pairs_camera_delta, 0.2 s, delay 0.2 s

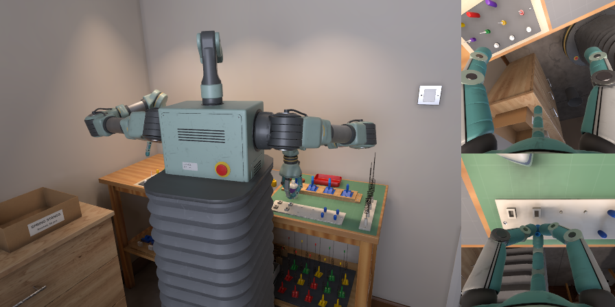R 259 178 1350, 5 95 30, 51 23 -83, 5, tips 0 -11 145, 9 5 145, -8 5 146. L -318 -18 1486, 5 95 29, 93 7 -37, 142, tips 0 82 147, 71 -41 147, -71 -41 147. Base. Camera 1446, -5 -95 -30

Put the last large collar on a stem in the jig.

R: position x=+108 y=-32 z=+3 rotation rx=-0.1 ry=+1.1 rz=+0.4 grip=-5 thumb thumb_x=+0 thumb_y=+11 thumb_z=-6 index index_x=-15 index_y=-8 index_z=-9 middle middle_x=+16 middle_y=-9 middle_z=-11 | L: position x=+1 y=+0 z=+0 rotation rx=+0.1 ry=+0.0 rz=+0.1 | base forward=+0 left=+0 turn_left=+0.0
